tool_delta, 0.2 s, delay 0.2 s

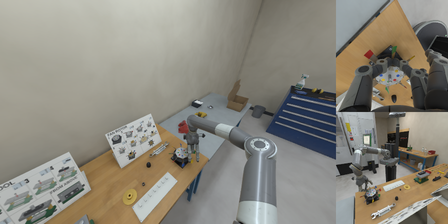R 183 760 613, 1 100 -9, 7 -9 -99, 0, tips 0 -11 175, 30 95 176, 0 9 177, -30 94 176. Base. Camera 870, 0 54 84, 100 0 0

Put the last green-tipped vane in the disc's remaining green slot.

R500500510500500500501t500515492i500501499m500477488r500500500 B500500500
